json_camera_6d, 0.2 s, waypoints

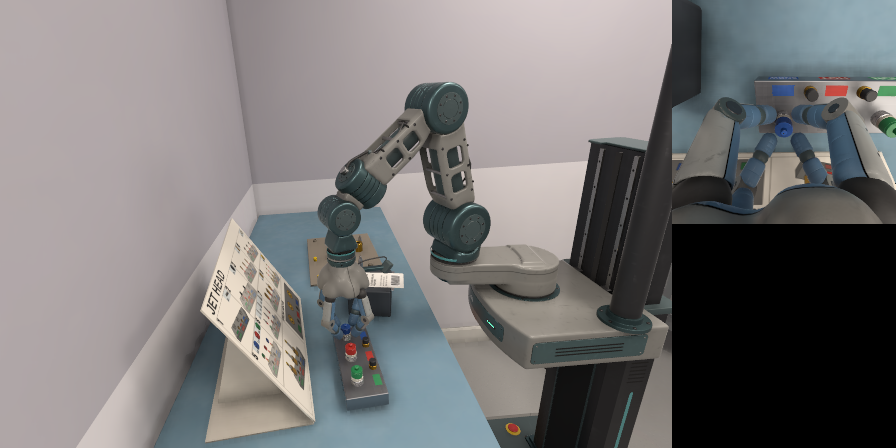R 21 226 825, 6 93 35, -60 32 -73, 32, tips 0 -25 157, 26 0 158, 0 26 158, -26 0 157. Base. Camera 568, -6 -93 -35
{"arm": {"position": [0.021, 0.226, 0.825], "rotation": [0.796, 0.167, -0.581, -0.602, 0.316, -0.734], "gripper": 0.032, "thumb": [0.000, -0.025, 0.157], "index": [0.026, 0.000, 0.158], "middle": [0.000, 0.026, 0.158], "ring": [-0.026, 0.000, 0.157]}, "base": [0.000, 0.000, 0.000]}

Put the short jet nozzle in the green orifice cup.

{"arm": {"position": [0.021, 0.217, 0.822], "rotation": [0.796, 0.167, -0.581, -0.602, 0.316, -0.734], "gripper": 0.032, "thumb": [0.000, -0.026, 0.157], "index": [0.026, 0.000, 0.158], "middle": [0.000, 0.026, 0.158], "ring": [-0.026, 0.000, 0.157]}, "base": [0.000, 0.000, 0.000]}
